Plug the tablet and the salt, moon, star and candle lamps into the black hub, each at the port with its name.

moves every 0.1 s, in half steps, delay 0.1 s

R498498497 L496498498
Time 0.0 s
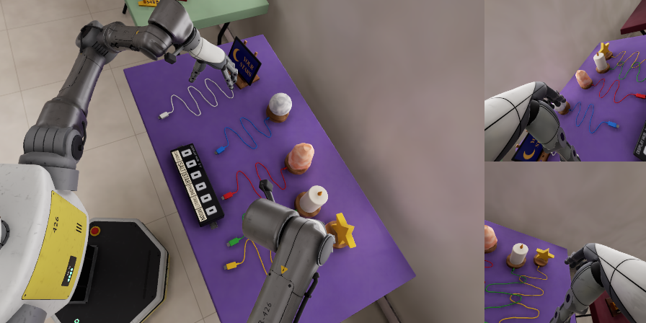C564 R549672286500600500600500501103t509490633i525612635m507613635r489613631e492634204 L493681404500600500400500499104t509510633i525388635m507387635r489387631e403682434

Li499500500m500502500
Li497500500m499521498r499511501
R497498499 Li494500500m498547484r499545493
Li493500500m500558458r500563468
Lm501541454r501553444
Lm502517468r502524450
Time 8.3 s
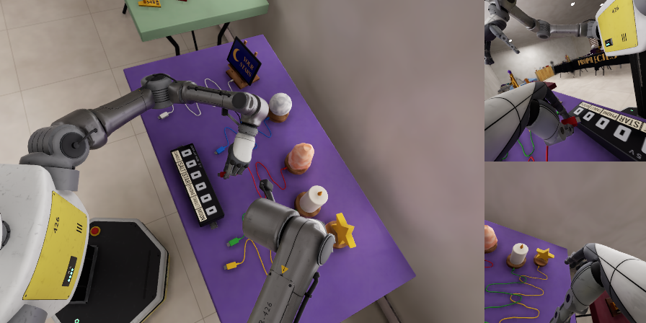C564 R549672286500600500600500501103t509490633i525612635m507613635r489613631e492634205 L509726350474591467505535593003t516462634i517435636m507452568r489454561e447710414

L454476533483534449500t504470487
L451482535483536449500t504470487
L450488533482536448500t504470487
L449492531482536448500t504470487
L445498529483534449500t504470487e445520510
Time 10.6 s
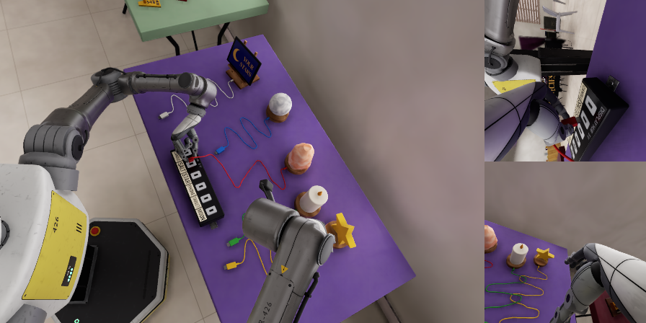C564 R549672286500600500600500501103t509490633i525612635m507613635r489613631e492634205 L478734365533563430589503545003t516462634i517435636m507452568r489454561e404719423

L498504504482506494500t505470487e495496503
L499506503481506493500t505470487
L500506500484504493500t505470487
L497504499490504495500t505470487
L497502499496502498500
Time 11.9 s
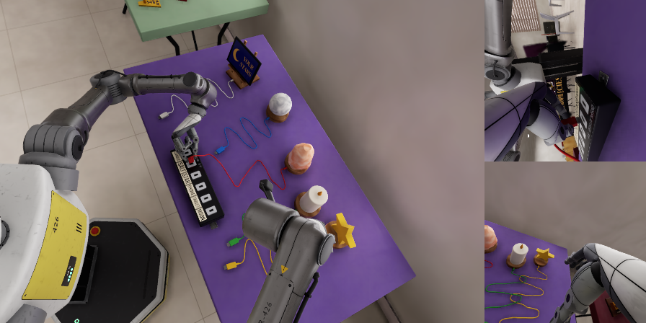C564 R549672286500600500600500501103t509490633i525612635m507613635r489613631e492634205 L478736365533550420592504540003t516462634i517435636m507452568r489454561e402721422

L499510498e506502499
L499510498
L499508498
L499508498
L497508499
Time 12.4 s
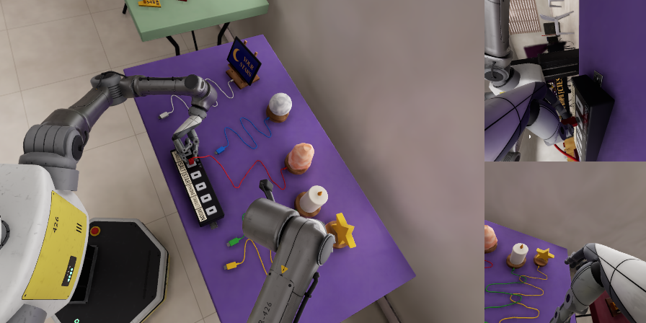C564 R549672286500600500600500501103t509490633i525612635m507613635r489613631e492634205 L478738365532549419592504539003t516462634i517435636m507452568r489454561e402722422

L499510498
L498512497
L498512497
L498512497
L498514497
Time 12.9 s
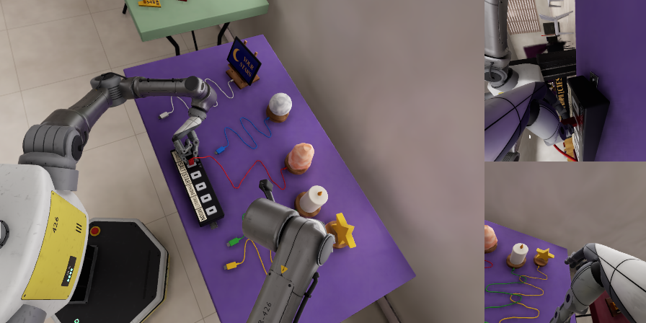C564 R549672286500600500600500501103t509490633i525612635m507613635r489613631e492634205 L478740365532548419592504539003t516463634i517435635m507452568r489454561e402723421

L499498498t503470487i506532485
Lt503470487
Lt503470487
Lt503470487
Lt503470487
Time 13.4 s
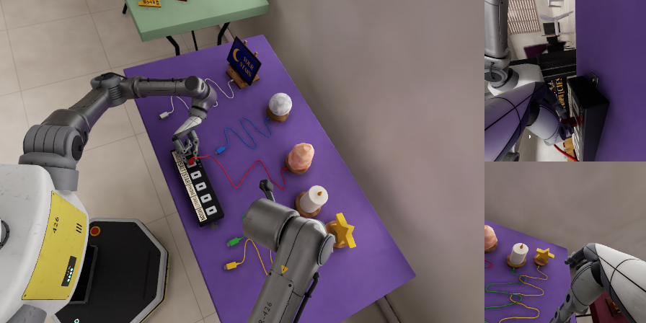C564 R549672286500600500600500501103t509490633i525612635m507613635r489613631e492635205 L478740366532549419592504539003t516462633i517435636m507452568r489454561e402723421

Lt503470487
L500498496t503470487
L500496496t503470487
L500494496t503470487
Lt503470487
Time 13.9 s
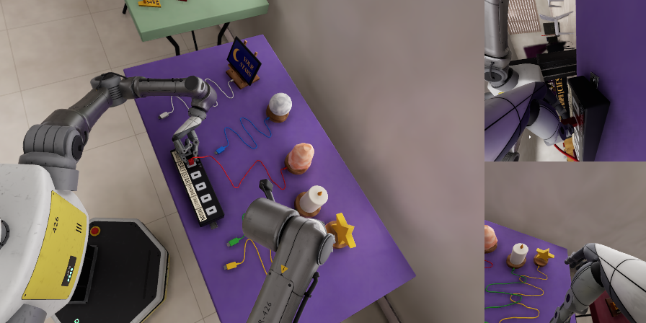C564 R549672286500600500600500501103t509490633i525612635m507613635r489613631e492635205 L478740365532549419592504539003t516462634i517435636m507452568r489454561e402723421

Lt503470487
Lt503470487
Lt503470487
Lt501483494i503519493
L499500498t500498500i500502500
Lt500501500i500499500
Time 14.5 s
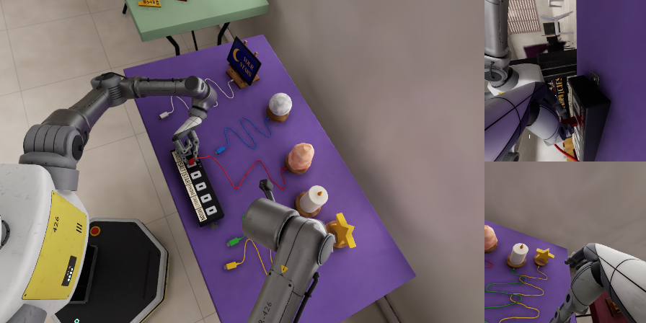C564 R549672286500600500600500501103t509490633i525612635m507613635r489613631e492634205 L478740365532549419592504539003t516463634i517435636m507452568r489454561e402723421

L497500499
L497498499t500500499i500500499
L497496502t500501500
L495488508t500504500i500496500
L492474514t499508500i500492500m500501505r500502505
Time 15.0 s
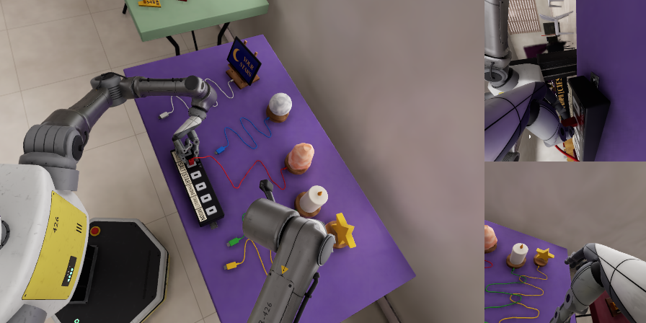C564 R549672286500600500600500501103t509490633i525612635m507613635r489613631e492634205 L478740366532549419592504539007t516466634i517432635m507452568r489454561e402723421

L490460518502496503500t498511500i499490500r500503507
L490446522504486510500t498510500i499491500m500501509r500503507
L494438525505472520500i500495500r500501505
L500436523508460528500m499500506r500500504e468438529
L507444519508454532500e467434527
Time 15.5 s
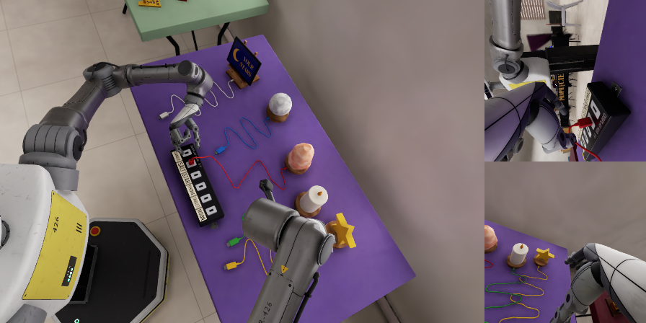C564 R549672286500600500600500501103t509490633i525612635m507613635r489613631e492634205 L477728372538555425585511551025t514478634i516420636m507453577r489457569e398716425

L515454517509452534500m500500502
L521464515509452534500
L526472512509450534500
L530478510508450532500e488444515
L533486508509450534500e495434515
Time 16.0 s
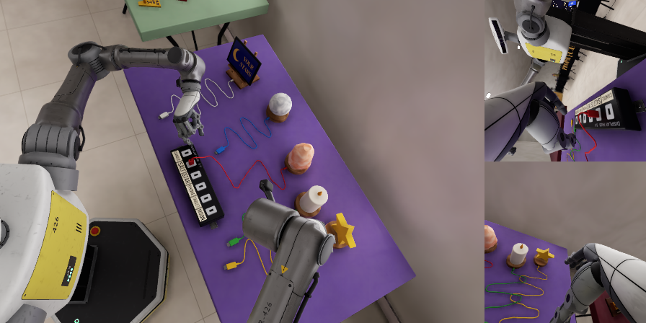C564 R549672286500600500600500501103t509490633i525612635m507613635r489613631e492634205 L483719377545574449549527583026t514479634i516420636m507453580r489457571e391700431

L536492506511450533500e506430513
L538498505511450533500e507424512
L538504505511450533500
L539510506511450533500
L541518505511450533500
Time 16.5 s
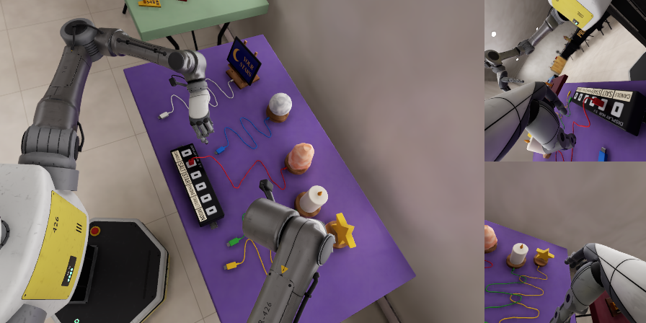C564 R549672286500600500600500501103t509490633i525612635m507613635r489613631e492635205 L492719380536590475501527596026t514479634i516420636m507453580r489457571e392681434

L540524504511450533500
L540532504511450533500
L536540506513452532500
L532546506512454530500
L525554503510458527500
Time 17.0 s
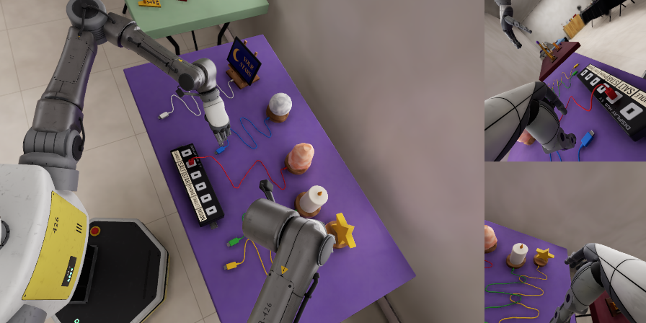C564 R549672286500600500600500501103t509490633i525612635m507613635r489613631e492634205 L502728383512599495454510588026t514479634i516420636m507453580r489457571e404660433

L519560500507468519500
L511562498505482509500
L503554498504492502500
L501540497
L499522498
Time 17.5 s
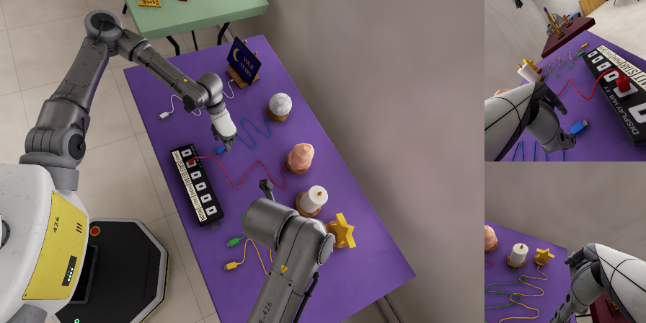C564 R549672286500600500600500501103t509490633i525612635m507613635r489613631e492634205 L505742384500600499437501577026t514479634i516420636m507453580r489457571e411671434

hold
L497502499
hold
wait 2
L497506499t501497501i500504500
L496514498t501496501i500505500
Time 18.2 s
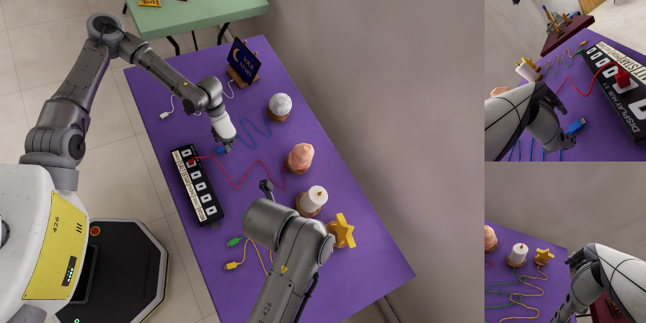C564 R549672286500600500600500501103t509490633i525612635m507613635r489613631e492634205 L505745383501600500437500577026t514479634i516420636m507453580r489457571e411674434

L498518497501500502500t501496500i500505500
L499516498t501495500i500506500
L499518498t501495500i500506500
L497518499t501496500i500506500
L497514499t501495500i500506500
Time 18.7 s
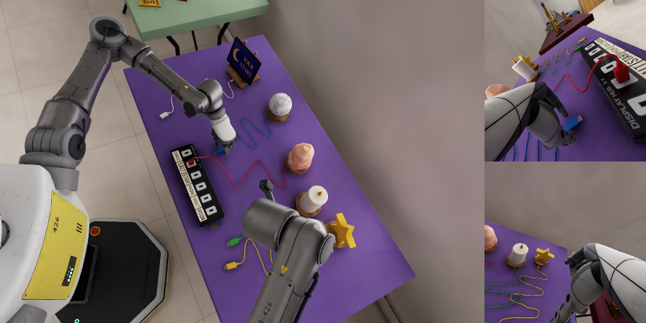C564 R549672286500600500600500501103t509490633i525612635m507613635r489613631e492634205 L505750383500600500437499577015t515472634i517428636m507453580r489457571e412677434

L497508499t501495500i500506500
Li501506500
L497506499t501495500i501507500
L497506499t501495500i501508499
L496506500499500503500t500499500i500505499
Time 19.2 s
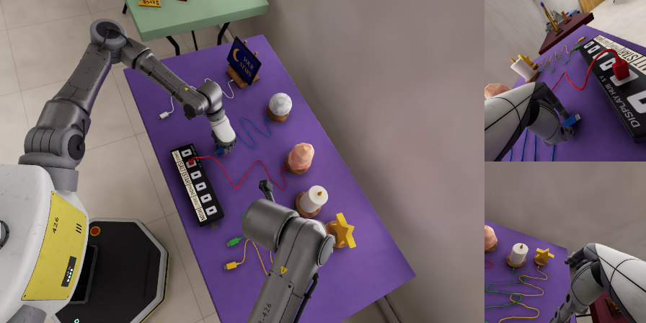C564 R549672286500600500600500501103t509490633i525612635m507613635r489613631e492634205 L505751383500600500437500577006t516466635i517434637m507453580r489457571e412679434

L497506502495500510500t500495498i501509497r500500499
L500506504486500520500t501490497i502513496m500500497r500500497
L504504507478500532500t501488496i502515495
L504504507470500539500t501488496m500500496r500500497
L504504507466500544500t501488496m500500497r500500497
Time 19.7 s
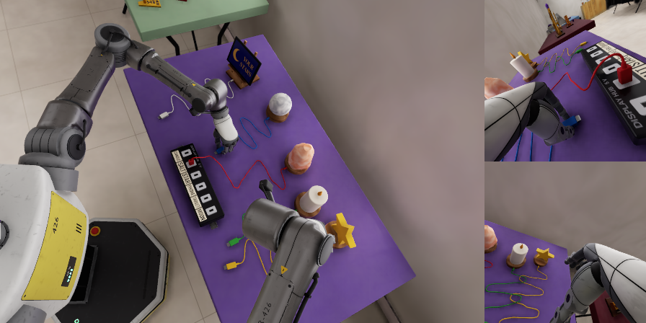C564 R549672286500600500600500501103t509490633i525612635m507613635r489613631e492635205 L506751383492599493437500577005t516465634i517436636m507453578r489457569e415683433

L503504505466500544500t501488497m500500497r500500497
L504506502466500544500t501488497m500500497r500499497
L504506502466502544500t501488497m500500497r500499497
L503506501469502540500t501488497m500500497r500499497
L502506499475502532500t501488497m500500497r500499497
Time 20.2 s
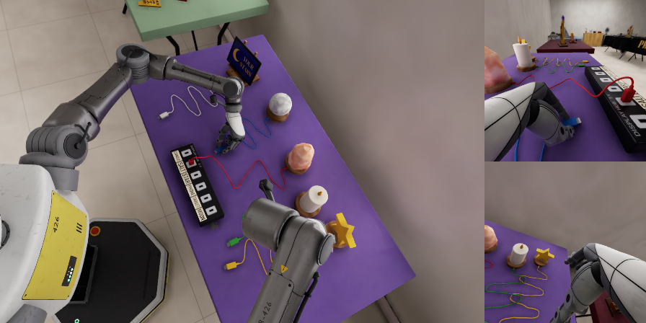C564 R549672286500600500600500501103t509490633i525612635m507613635r489613631e492634205 L506752384454581462436500577004t516465634i517436636m507453573r489456564e429696427

L499504498485500521500t501488497m500500497
L496502498493500511500t501488497m500499497r500499498
Lt501488497r500498499
L496500498498500501500t501488497
Lt501488497
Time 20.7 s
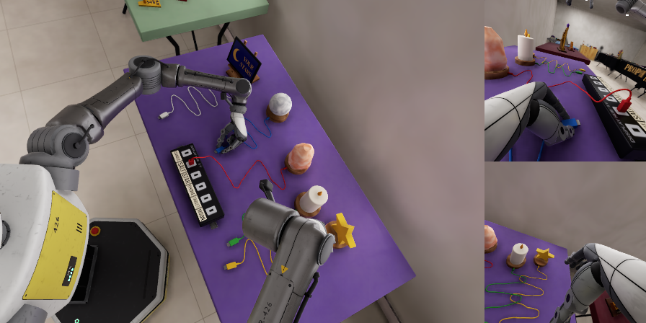C564 R549672286500600500600500501103t509490633i525612635m507613635r489613631e492634204 L506752384442566453437500577005t516465634i517436636m507452569r489454560e437701423

Lt501488496
Lt501484495i503517494r500501500
Lt502474490i505526489m500500501r500501501
L496496498t503468486i506533484
L498484497t503468486m499500500
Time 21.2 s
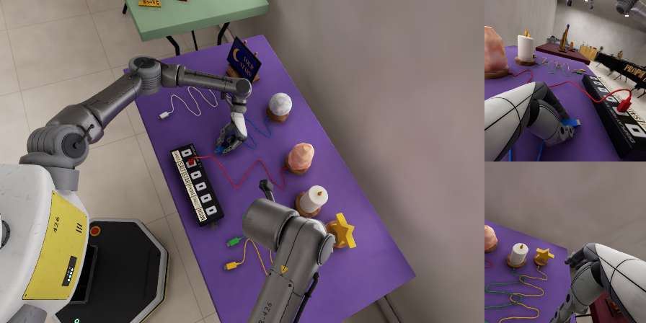C564 R549672286500600500600500501103t509490633i525612635m507613635r489613631e492634204 L506752384442566452437500577004t516465634i517436636m507452568r489454561e437701423

L501470497499502498500t503468486m500500499r500500499
L506448494498506492500t503469486i506534483
L510432489496512482500t503469486
L511424479492522468500t503469486e516478499
L511428468488532458500t503469487r500499500
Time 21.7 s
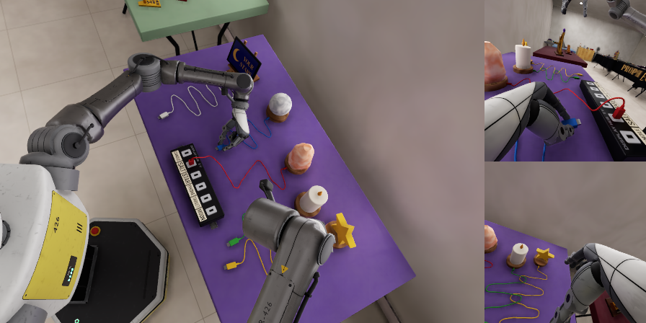C564 R549672286500600500600500501103t509490633i525612635m507613635r489613631e492634204 L508743384444569454440505580004t516464634i517436636m507452568r489454560e437698424

L508436460488536453500t503468487
L506446452487536452500t503471487i505525486
L503452447486534450500t503471487
L499458444486534450500t503471487
L495464442487536452500t503471487
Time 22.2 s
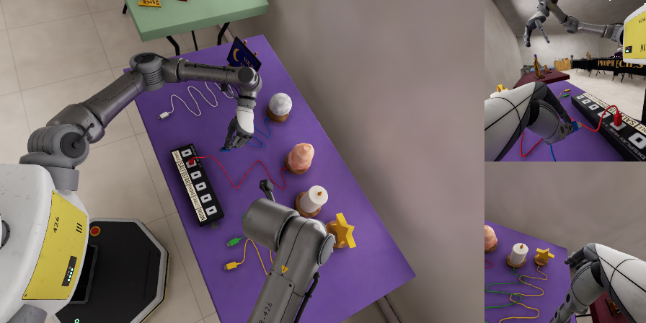C564 R549672286500600500600500501103t509490633i525612635m507613635r489613631e492634204 L511728374463584460474532591000t517461634i519445634m507452568r489453560e440697423

L493470439487536452500t503471487
L492474437487536452500t503471487e515520486
L488478435487536452500t503471487e515520486
L487482433487534452500t503471487
L484486432486534450500t503471487
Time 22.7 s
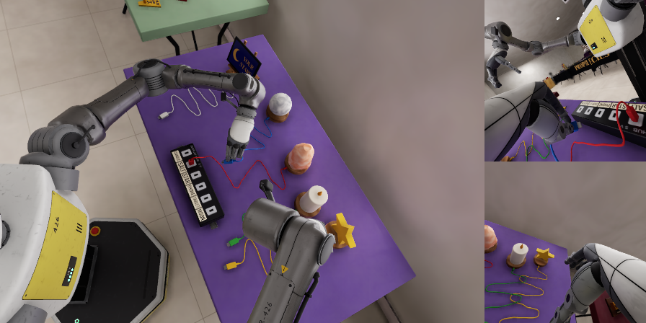C564 R549672286500600500600500501103t509490633i525612635m507613635r489613631e492634205 L511722358489590459520543588000t517461634i519445633m507452568r489453560e442701420

L482492433486536450500t503471487
L478496434487536452500t503471487
L476500435487536452500t503471487
L474506434487534452500t503471487
L472514435487534452500t503471487
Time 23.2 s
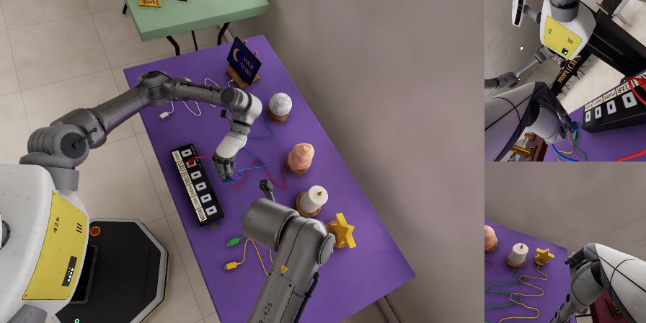C564 R549672286500600500600500501103t509490633i525612635m507613635r489613631e492634205 L508720341514584448563533570000t517461634i519445634m507452568r489453560e445710415

L469520439488534453500t503471487
L466526445488532458500t503471487e495542477
L466532453490528464500t503471487e488540481
L468542463494518475500t503471487
L473546472498508489500t503471487
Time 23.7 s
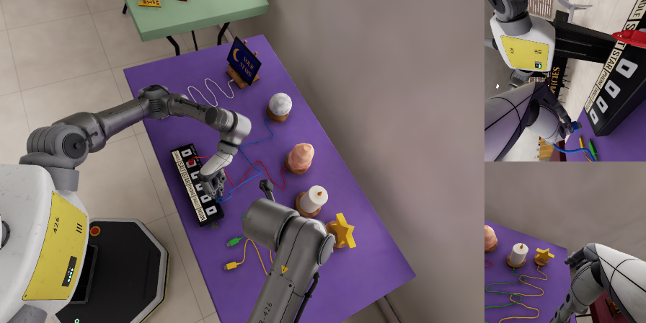C564 R549672286500600500600500501103t509490633i525612635m507613635r489613631e492634205 L501725326528570434588509546000t517461634i519445634m507452568r489453560e443721410

L482540483t503471487
L490528492500500500500t503471487
L496514498t503471487
L497504499t503471487
Lt503471487
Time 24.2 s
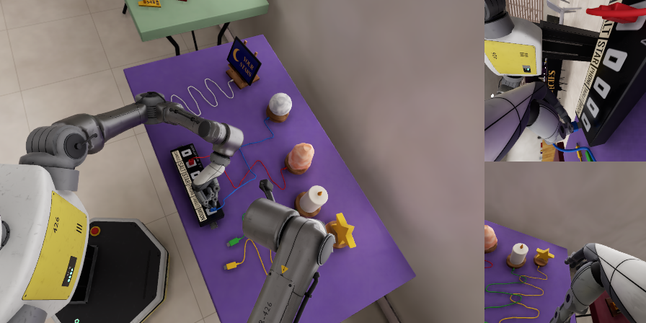C564 R549672286500600500600500501103t509490633i525612635m507613635r489613631e492634205 L497734322529568432590505543000t517461634i519445634m507452568r489453560e439727408

Lt503471487
Lt503471487
Lt503471487
Lt503471487
Lt503471487e505474516
Lt503471487e507446534
Lt503471487e509430541
Lt503471487e510432536
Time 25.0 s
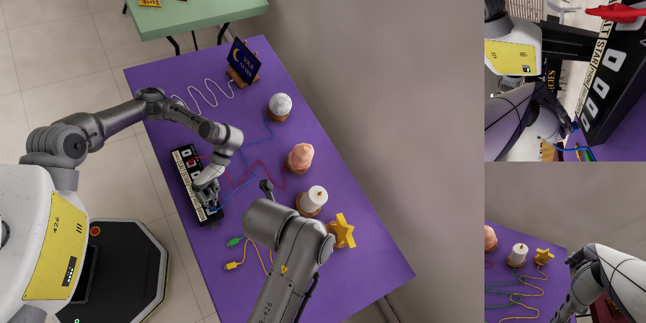C564 R549672286500600500600500501103t509490633i525612635m507613635r489613631e492634205 L497734322528568432590505543000t517461634i519445634m507452568r489453560e440722411

Lt503471487e506454522
L499498498t503471487
Lt503471487
Lt503471487
Lt503471487
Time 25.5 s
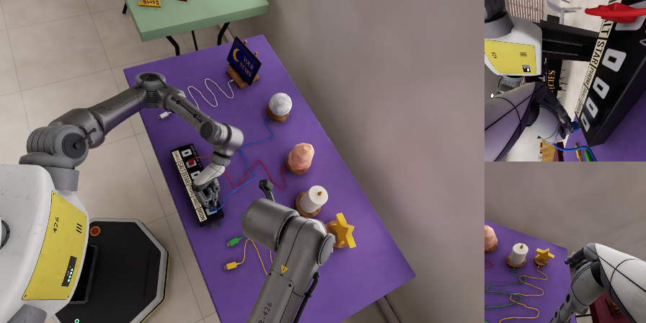C564 R549672286500600500600500501103t509490633i525612635m507613635r489613631e492634205 L498734322529568432590505543000t517461634i519445634m507452568r489453560e440712417

L497498499t503471487
L494500501496498498500t503471487
L490500504491494496500t503471487
L489504505484490493500t503471487
L487504506478486490500t503471487
L489506505476486491500t503471487
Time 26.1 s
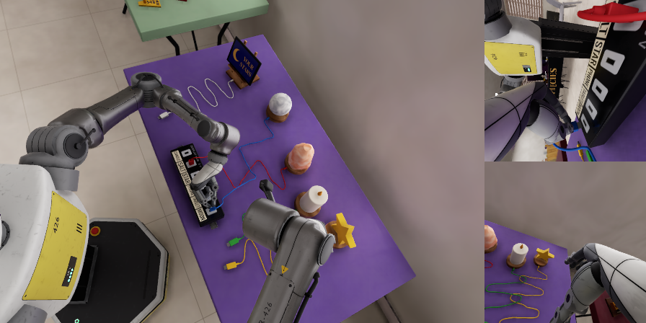C564 R549672286500600500600500501103t509490633i525612635m507613635r489613631e492634205 L497735323533563430589505546000t517461634i519445634m507452568r489453560e435714418

L490504504479486492500t503471487
L496502500485490495500t503471487
L497502499491494496500t503471487
L497500499493498497500t503471487
Lt503471487
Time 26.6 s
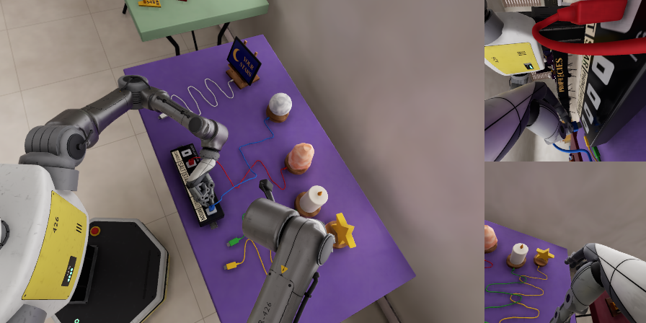C564 R549672286500600500600500501103t509490633i525612635m507613635r489613631e492634205 L496735324543549425584508554000t517461634i519445634m507452568r489453560e424720419

Lt503471487
Lt503471487
Lt503471487
Lt503471487
Lt503471487
L499500498503500501500t503471487
L501502497504502502500t503471487
L501504497504504502500t503471487
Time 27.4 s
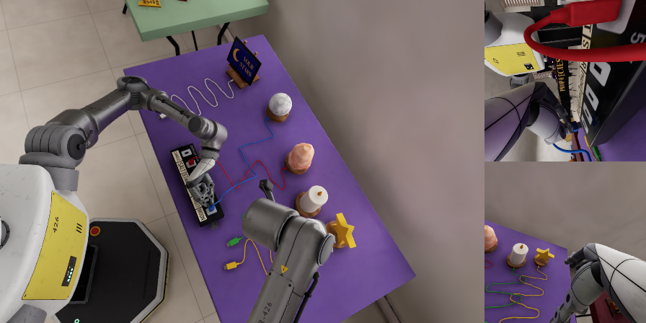C564 R549672286500600500600500501103t509490633i525612635m507613635r489613631e492634205 L495736324544549424584508554000t517461634i519445634m507452568r489453560e423721419

L499504498504504502500t503471487
L499506498t503471487
L499506498502502499500t503471487e507498500
L499508498t503471487
L499508498t503471487
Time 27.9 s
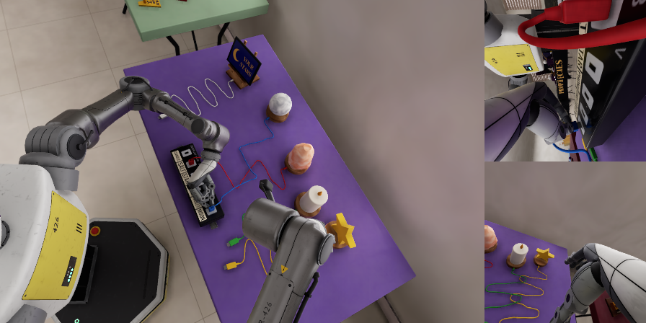C564 R549672286500600500600500501103t509490633i525612635m507613635r489613631e492634205 L496738324541550424585508551000t517461634i519445634m507452568r489453560e425721418

L499510498t503471487
L499512498t503471487
L499512498t503471487
L498514497t503471487
L498514497t503471487
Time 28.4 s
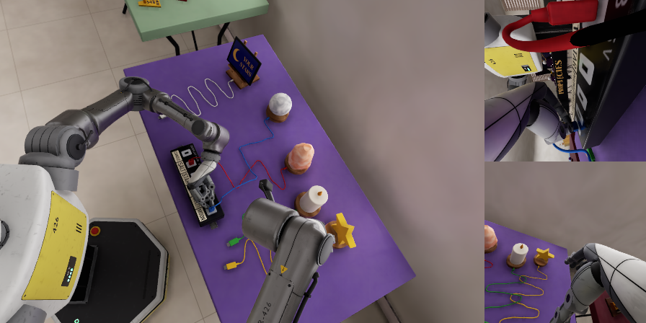C564 R549672286500600500600500501103t509490633i525612635m507613635r489613631e492635205 L496740324541550424586508551000t517461634i519445634m507452568r489453560e425721418

L498512497t503471487
L500508496t503471487
L500504496t503471487
Lt503471487
Lt503471487
Lt503471487
L500500496t503471487
L500496496t503471487
L500494496t503471487
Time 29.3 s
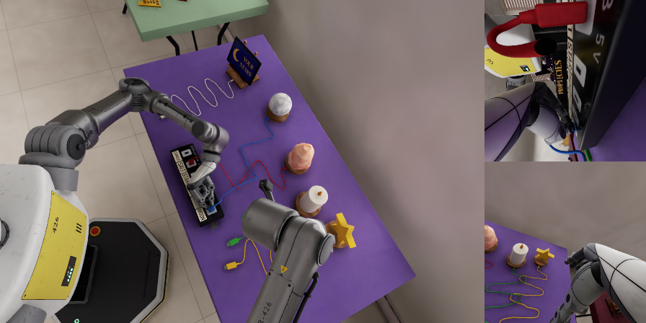C564 R549672286500600500600500501103t509490633i525612635m507613635r489613631e492635205 L496741324541550424585508551000t517461634i519445634m507452568r489453560e425722418

Lt503471487
Lt503471487
Lt503471487
Lt503472488
L498498497t502479491i503517491m500500502r500501502
Lt499497498i500497499m500501505r500503506
Lt497515501i498479502m499501510r500501507
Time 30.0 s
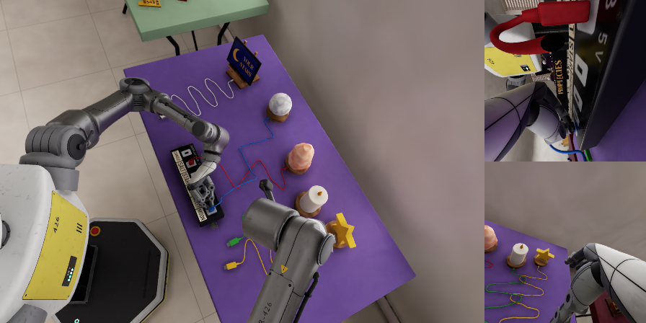C564 R549672286500600500600500501103t509490633i525612635m507613635r489613631e492634205 L496741324541551424585508551000t517461634i519445634m507452568r489453561e425722418

L497498499t497519501i498475502r500503508
L497496502t497521501i498479502r500501506
L495494503t498511500i499492500m500500502
L494484509t500502500m500500502
L491468515t500498500
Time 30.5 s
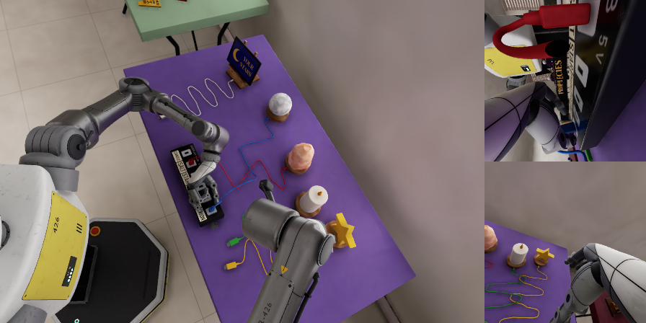C564 R549672286500600500600500501103t509490633i525612635m507613635r489613631e492635205 L495741324541550424585508551028t513481634i517420635m506453578r489457571e424722418

L484448524501492506500
L478432532504482514500t500498500e471442537
L470426547506472522500e450418549
L464426560507464526500
L459434570507460531500
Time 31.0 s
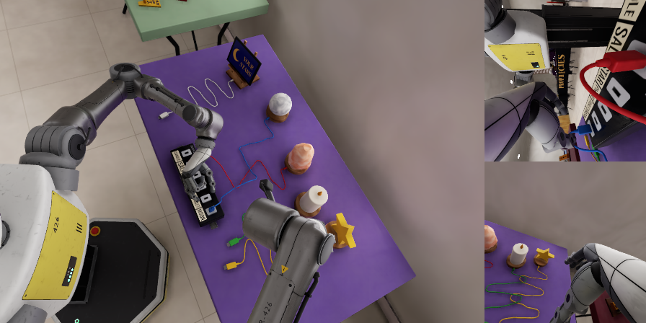C564 R549672286500600500600500501103t509490633i525612635m507613635r489613631e492634205 L491728332545556431578513561026t514478634i516420635m507453580r489456571e417710426

L457442576507460531500
L456454581507460531500
L455464584509460530500
L453472588509460530500
L452478590509460530500e406466492
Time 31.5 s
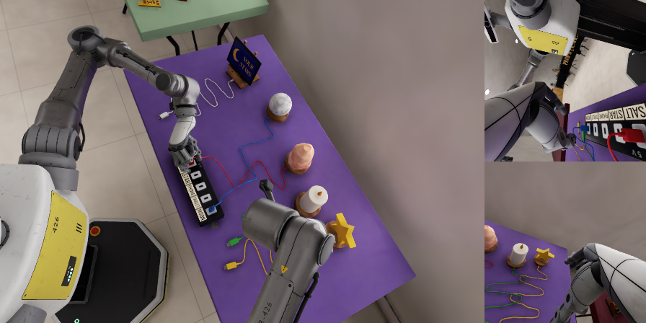C564 R549672286500600500600500501103t509490633i525612635m507613635r489613631e492635205 L481715353549573452546525585026t514478634i516420635m507453580r489456571e393685434

L453486595508460532500e407482489
L454492594508460532500e421490485
L453500595509462530500e424494483
L453508595509462530500e428490483
L454514597510460531500e444512481
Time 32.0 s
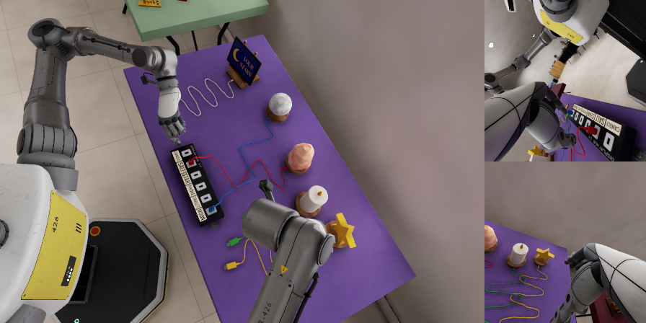C564 R549672286500600500600500501103t509490633i525612635m507613635r489613631e492635205 L469713377540588473508526596025t514478634i516420635m507453580r489456571e369681431

L455520595510460531500e451526481
L457528594512460530500e458532481
L457536590512460530500e468528482
L461546585510460531500e472528485
L462558580510460531500e478520488
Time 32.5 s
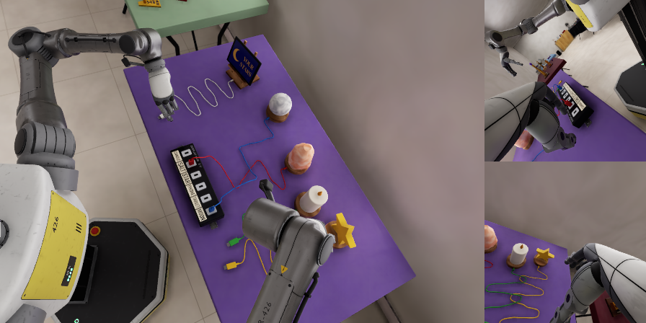C564 R549672286500600500600500501103t509490633i525612635m507613635r489613631e492635205 L457719402522597491469516594025t514478634i516420635m507453580r489456571e356686425

L468568567511462529500e485530488
L476572552509466525500e492524491
L483570537506478517500
L488566522505490509500
L491552508
